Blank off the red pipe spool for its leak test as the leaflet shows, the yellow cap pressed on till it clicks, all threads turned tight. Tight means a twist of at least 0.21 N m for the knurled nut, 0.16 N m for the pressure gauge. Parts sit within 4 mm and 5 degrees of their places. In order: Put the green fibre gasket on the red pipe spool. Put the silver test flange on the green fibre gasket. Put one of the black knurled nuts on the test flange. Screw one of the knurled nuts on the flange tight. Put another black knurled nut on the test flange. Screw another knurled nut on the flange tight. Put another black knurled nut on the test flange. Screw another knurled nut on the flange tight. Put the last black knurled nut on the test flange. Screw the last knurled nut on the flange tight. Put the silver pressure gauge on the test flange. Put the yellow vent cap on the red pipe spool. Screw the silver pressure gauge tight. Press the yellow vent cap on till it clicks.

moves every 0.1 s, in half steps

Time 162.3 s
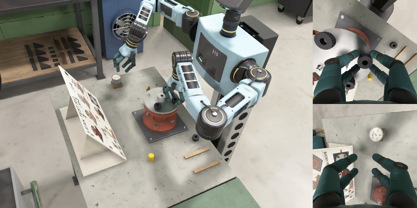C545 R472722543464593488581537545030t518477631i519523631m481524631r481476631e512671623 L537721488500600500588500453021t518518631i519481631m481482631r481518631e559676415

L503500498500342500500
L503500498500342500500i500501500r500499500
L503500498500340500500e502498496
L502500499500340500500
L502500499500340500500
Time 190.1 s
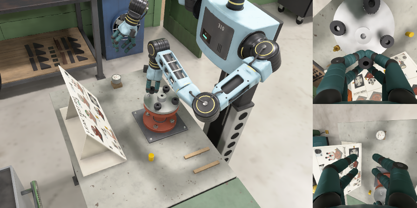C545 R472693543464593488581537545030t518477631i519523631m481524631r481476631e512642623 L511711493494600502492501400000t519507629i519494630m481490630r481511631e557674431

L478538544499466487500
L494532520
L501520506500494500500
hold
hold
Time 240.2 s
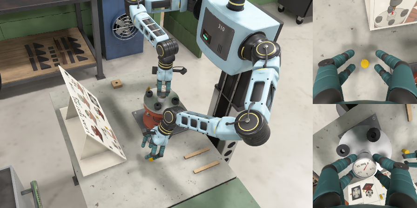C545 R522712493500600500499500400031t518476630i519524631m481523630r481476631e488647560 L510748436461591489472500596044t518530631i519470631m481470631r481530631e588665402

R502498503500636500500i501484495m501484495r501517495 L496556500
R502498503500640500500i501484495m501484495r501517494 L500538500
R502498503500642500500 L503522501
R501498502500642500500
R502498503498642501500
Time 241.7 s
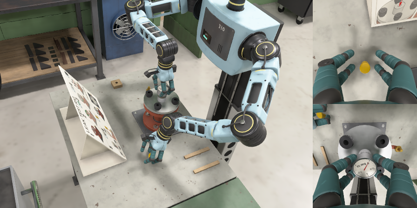C545 R522712493501600500458500591031t518476630i519524631m481523630r481476630e490656562 L509756436461591489472500596044t518530631i519470631m481470631r481530631e586668404

hold
hold
R502486503497500502500t500507498i501488496m501488496r501513496 Lt500494500i500506500m500506500r500494500
R502474503491500505500t500502499i500496499m500496499r500504499 Lt500488500i500512500m500512500r500488500
R504460502478500511500t500499500i500501500m500501500r500499500 Lt500488500i500512500m500512500r500488500
R505448504467500515500t500497500i500503500m500503500r500497500 Lt500495500
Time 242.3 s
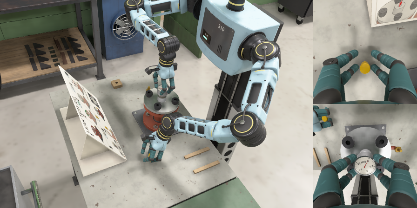C545 R522708493497600494458504591034t518475630i519525631m481526631r481475631e489655564 L509756436461591489472499596023t518519631i519480631m481480631r481520631e586668404

R506452501459500518500t500495500i500505500m500504500r500496500 Lt500496499i500506498m500507498r500494499
R505460497457500517500t500492500i500508500m500507500r500493500 Lt500496500i500504500m500504500r500496500
R504474491457500517500i500506500m500506500 Lt500497499i500504499m500505498r500496499
R503484489461500517500 Lt500495498i500508498m500510497r500491497
R503498489472500512500i500502500 Lt500496498i500508497r500490496
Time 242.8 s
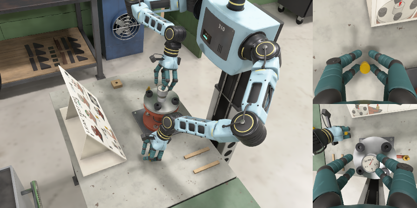C545 R522702491485593465457525587048t518468630i519532631m481532631r481468631e489654573 L509756436461591489472500596010t518514630i519488630m481482631r481518631e586668404

R503506493r500498500
R504510495t500500501 Li500503499r500491497
R503510498
R509508499 L501490502
R517508497m500500501 L501478502
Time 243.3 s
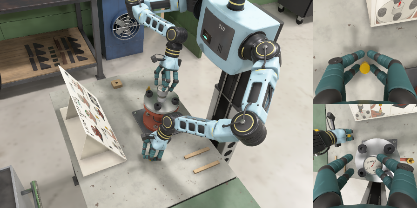C545 R523703490483591462456528585049t518467631i519533631m481532630r481467631e489655574 L509755436461591489473500596004t518512629i519492628m481482631r481518631e586668404

R526506489 L500460500
R533506477m500502502 L502446499
R525506461497500499500 L502444499
R514506449m500503502 L502452499
R489506451m500504502 L502470499
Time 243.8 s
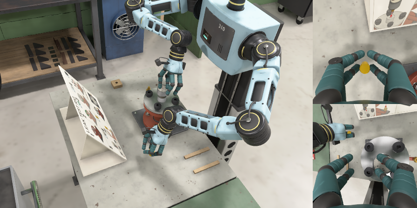C545 R527703484483591462456527585049t518467631i519533631m481531631r481467631e489656565 L509746436460591489472500596004t518512629i519492628m481482631r481518631e588664402

R468506459 L501484502
R451508481m500504502e497490518
R444508504m500505502
R451506530m500506502
R469506549m500509502
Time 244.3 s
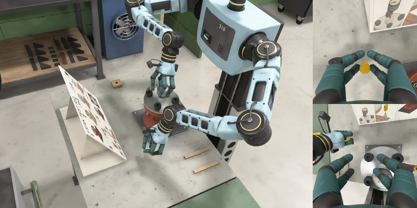C545 R518703482483591462456528585049t518467631i519533631m481526631r481467631e489654568 L509745436461591489472499596004t518512629i519492628m481482631r481518631e588664402

R496506559m500512501
R524504558m500514501
R547506542m500516501 L502498503
R558506518m500516501
R556506489m500516501
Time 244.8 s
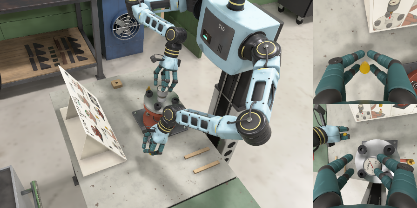C545 R522703490483590461456529585049t518467631i519533631m481529631r481467631e489655575 L509745436461591489472500596004t518512629i519492628m481482631r481518631e588664402

R546506467m500516501
R525508452m500515501
R503508447m500513501
R475510455
R452510468m500507501
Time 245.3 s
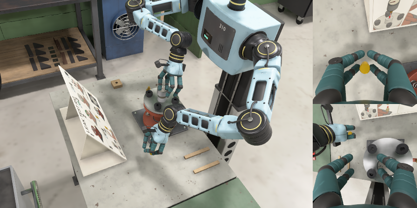C545 R526703481483591462456527586049t518467631i519533631m481537631r481467631e489656563 L510744436460591489472500596004t518512629i519492628m481482631r481518631e588664402

R439510495m500506501
R441510522m500507501
R458510547m500507501
R484508559m500508502
R514508557m500510502
